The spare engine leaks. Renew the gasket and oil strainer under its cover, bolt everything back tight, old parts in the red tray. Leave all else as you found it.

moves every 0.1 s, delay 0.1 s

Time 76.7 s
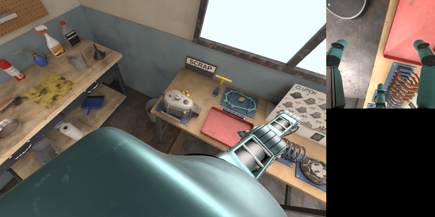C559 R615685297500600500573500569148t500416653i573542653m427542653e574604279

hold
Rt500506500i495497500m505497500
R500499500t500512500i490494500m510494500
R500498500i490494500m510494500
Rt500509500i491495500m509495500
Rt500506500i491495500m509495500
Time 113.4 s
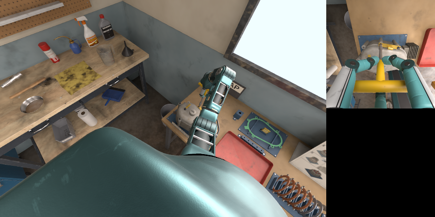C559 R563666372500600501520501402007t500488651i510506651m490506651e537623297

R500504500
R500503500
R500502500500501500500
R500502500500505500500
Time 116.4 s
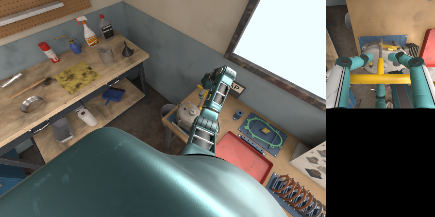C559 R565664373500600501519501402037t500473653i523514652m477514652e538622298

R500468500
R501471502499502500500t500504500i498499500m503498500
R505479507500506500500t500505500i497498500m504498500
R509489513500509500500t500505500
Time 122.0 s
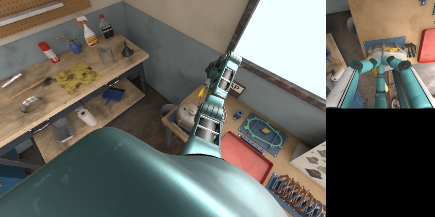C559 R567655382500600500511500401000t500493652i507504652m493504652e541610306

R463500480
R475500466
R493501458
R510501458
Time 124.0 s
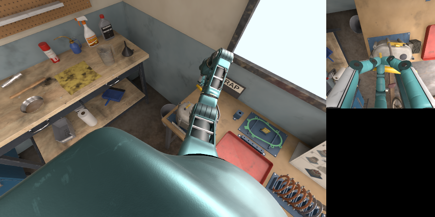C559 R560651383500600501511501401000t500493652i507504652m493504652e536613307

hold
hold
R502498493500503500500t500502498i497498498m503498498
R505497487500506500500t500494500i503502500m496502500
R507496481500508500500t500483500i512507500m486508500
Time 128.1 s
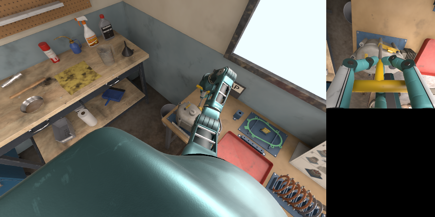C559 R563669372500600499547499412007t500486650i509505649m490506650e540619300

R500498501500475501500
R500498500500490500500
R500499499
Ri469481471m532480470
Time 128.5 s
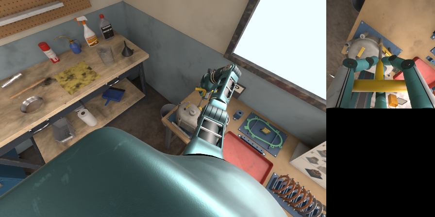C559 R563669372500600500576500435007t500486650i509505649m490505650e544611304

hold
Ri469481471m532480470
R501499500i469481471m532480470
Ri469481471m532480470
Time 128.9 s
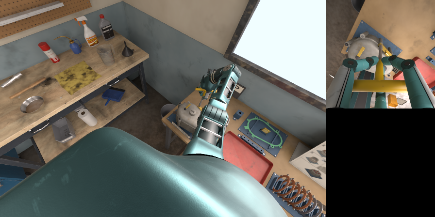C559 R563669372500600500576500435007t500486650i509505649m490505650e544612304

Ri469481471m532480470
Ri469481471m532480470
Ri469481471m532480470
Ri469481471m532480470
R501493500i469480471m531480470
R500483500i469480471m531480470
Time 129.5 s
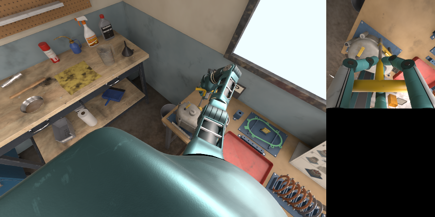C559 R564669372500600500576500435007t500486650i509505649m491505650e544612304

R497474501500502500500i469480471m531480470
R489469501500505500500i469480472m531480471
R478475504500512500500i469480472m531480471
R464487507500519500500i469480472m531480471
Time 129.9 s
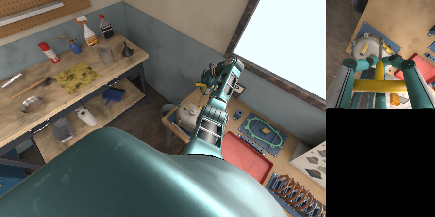C559 R561658373500600500572500431007t500486650i509505649m490506650e543612304

R454497509499524500500i469480471m531480470
R451500510500526500500i469480471m531479470
R455500509500525500500i469480471m531479470
R462500507500521500500i469480471m531479470
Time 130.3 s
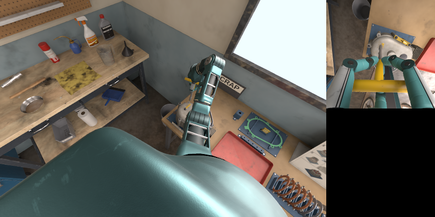C559 R543656377500600500545500411007t500486650i509505649m490506650e532620303

R471500506500516500500i469480471m531479470
R479502504500512500500i469480471m531479470
R488503502500507500500i469480472m531479471
R495502501i469480472m531479471
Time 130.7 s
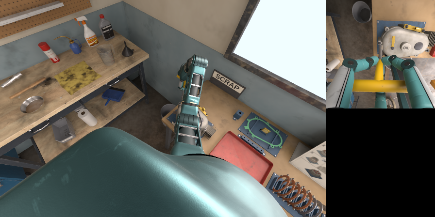C559 R531657379500600500525500403007t500486650i509505649m490505650e522623303

Ri470480471m531479470
R500499499500500500500i470480471m531479470
Ri470480471m531479470
Ri470480472m531479471
R500499500i470480472m531479471
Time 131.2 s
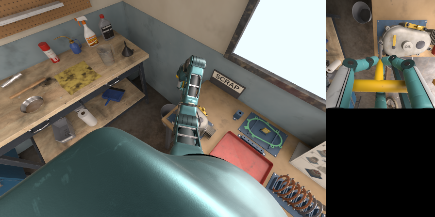C559 R531658380500600500524500403007t500486650i509505650m490505650e521624302

R500500500t500529480i470480471m531479470
R500505500501501500500i470480471m531479470
R500512499501502501500i470480472m531479471
R500518498502502501500i470479472m531479471
R500520498502502501500i470479472m531479471
R499517498502502500500i470479472m531478471
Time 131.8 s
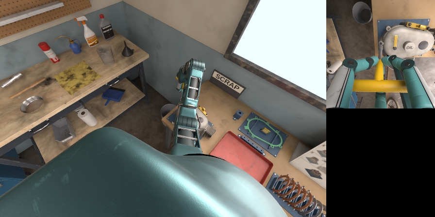C559 R531662379499600501522501402007t500486650i509505650m490506650e521626300

R499513499501502500500i470479472m531478471
R499509499i470479472m531478471
R500505499i470479472m530478471
R500503500i470479472m530478471
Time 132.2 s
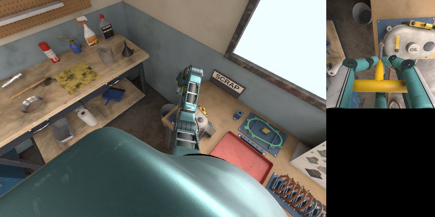C559 R531668379499600503519503402007t500486650i509505650m490505650e520628298

R500502500500501500500i470479472m530478471
R500501500500504500500i470479472m530478471
R500501500501505500500i470479472m530478471
R500501500501498500500i470479472m530478471
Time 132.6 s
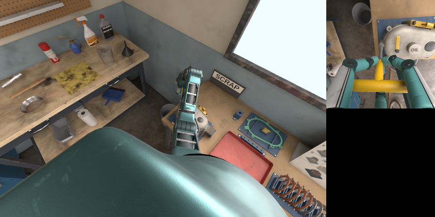C559 R531670379499600503517503401007t500486650i509505650m490505650e520628298

R500502499500490500500i470479472m530478471
R501502500500493500500i470479472m530478471
R501502500500502500500i470479472m530478471
R500501500i470479472m530478471
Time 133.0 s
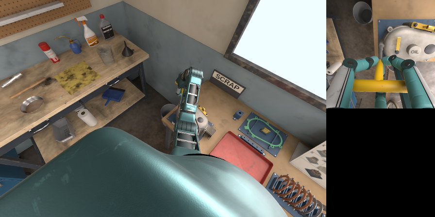C559 R531670379499600503523503403007t500486650i509505650m490505650e521628297

R499501499500502500500i470479472m530478471
Rt500529479i470479472m530478471
Ri471479472m530478471
Rt500523486i477483481m524483480
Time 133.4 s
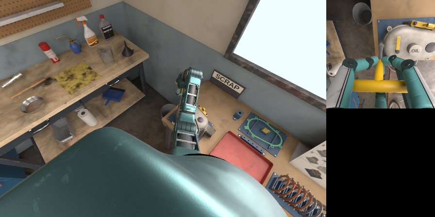C559 R531671379499600503519503402007t500486650i509505649m490506650e521629297

Rt500508496i491494495m509493495
Rt500499500i500500501m500500501
Rt500499500i501500500m499500500
Rt500499500i501501500m499501500
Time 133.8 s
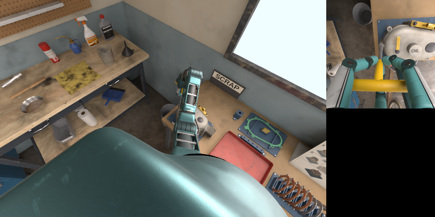C559 R531670379499600503519503402010t500484651i510506651m489506651e520629298

Rt500499499i502501499m498501499
Rt500494500i507504500m493504500
Rt500488501i512507501m488507501
Rt500490502
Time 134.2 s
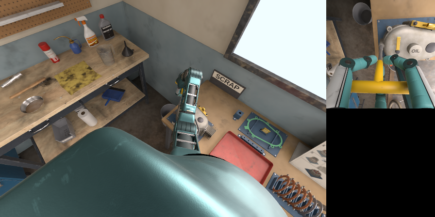C559 R531671379499600503519503402018t500480650i514508650m485508650e520629297

Rt500495502i507504502m493504502
R501498500
R503489503498500500500
R505479506497500499500
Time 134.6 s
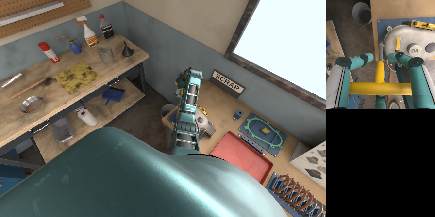C559 R531670379499600503519503402037t500473653i523513652m476514652e521629297

R504471505
R501468502499500500500
R500467500
R501469500499499500500t500503500i498499500m502499500
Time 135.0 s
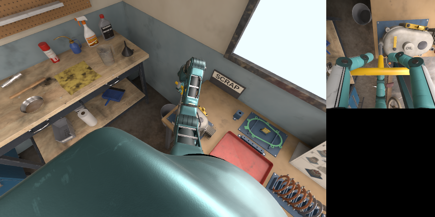C559 R532658381500600500519500402037t500473653i523514652m476514653e522624302

R504477506500492500500t500506500i496498500m504497500
R508487512500485500500
R512499516500481500500t500506500i496498500m504497500
R513506517500480500500t500506500i496498500m505497500
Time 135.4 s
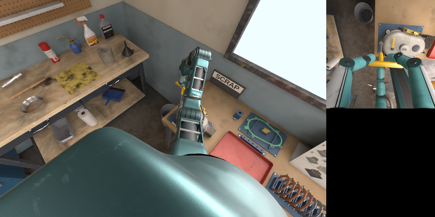C559 R534650384500600500533500406029t500478653i520512652m480512653e524618307

R508511514500480500500t500506500i496498500
R502512509500481500500t500506500i496498500m505497500
R495509506500487500500t500506500i496498500m505497500
R491504505500493500500t500506500i496498500m505497500
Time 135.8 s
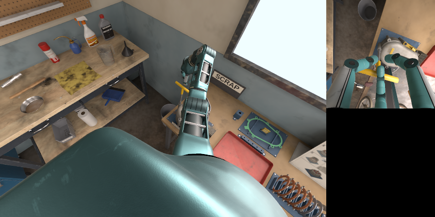C559 R537655389500600499558499418017t500486653i516509652m485509653e528609312

R484501504t500506500i496498500m505497500
R479501502t500506500i496497500m505497500
R474501496t500506500i496497500m505497500
R471500488i495497500m505497500
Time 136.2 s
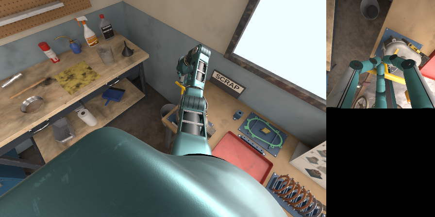C559 R530655390500600499561500420005t500493653i512507653m490506653e526608313

R474499475i495497500m505497500
R481499464i495497500m505497499
R497500458i495497499
R514500460t500505497i496497497m506496496
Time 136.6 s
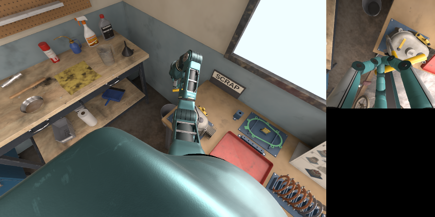C559 R520655379500600500561500420000t500493654i508505654m492504654e520620306

R531501471t500504498m506497497
R541501485
R543501505t500506497i495497497m507496496
R537500522
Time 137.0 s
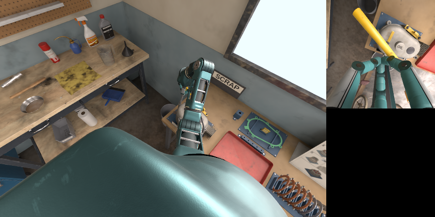C559 R533655369500600500560500420000t500493654i508504653m493504654e525627299

R523499535
R507499541t500505497
R487499540501499500500
R472499532
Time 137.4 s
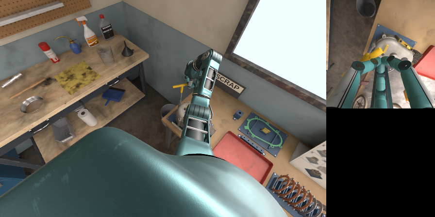C559 R540655383500600499561499420000t500494653i508504653m493504654e531615307

R461500516t500504497
R457500500m506497496
R462500481
R473499467
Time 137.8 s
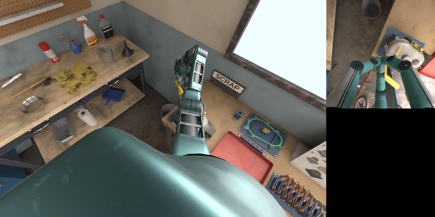C559 R525655388500600500561500421000t500493653i508504652m493504653e524611312

R492500459
R508500458t500504498
R526501466m505497497
R538501479
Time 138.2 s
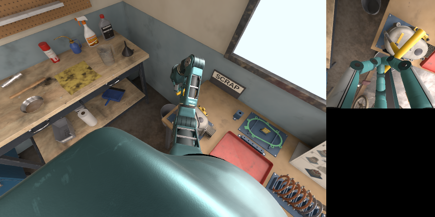C559 R523655372500600501561501421000t500493653i507504652m493504653e521625301

R542501498
R540500516
R528500531
R514500540
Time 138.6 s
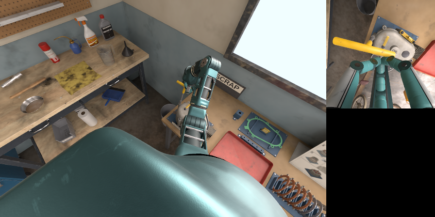C559 R539655373499600500561500421000t500493653i507504652m493504653e528624301

R494499542
R477499536t500503498m505497497
R464499522
R457499507
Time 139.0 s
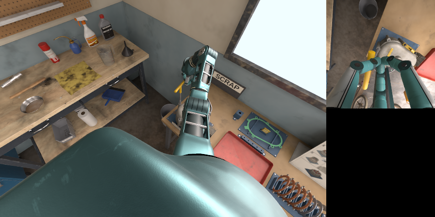C559 R535655388499600499561500421000t500493653i507504652m493504653e529609311

R460499487
R468500472
R485501461
R502500457
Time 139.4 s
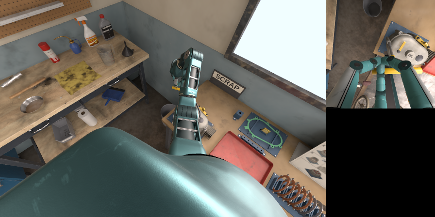C559 R521655382500600500561500421000t500493652i507504652m493504653e521617308

R520500463
R534500474
R542501492
R542501508
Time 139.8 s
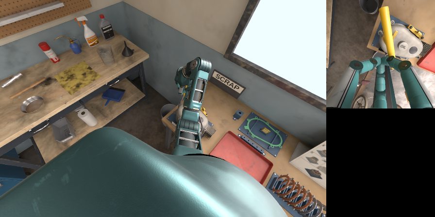C559 R530655369500600501561501421000t500493652i507504652m493504653e523627299

R533500526m504498498
R520499538
R501499542t500503498
R483500539i496498498
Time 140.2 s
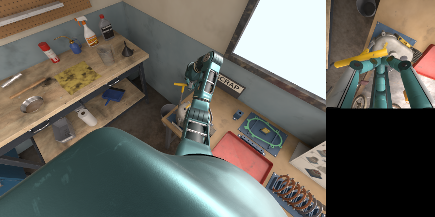C559 R541655380499600499561500421000t500493652i507504652m493504653e531617305

R468500528
R459499513
R458499494
R464499477
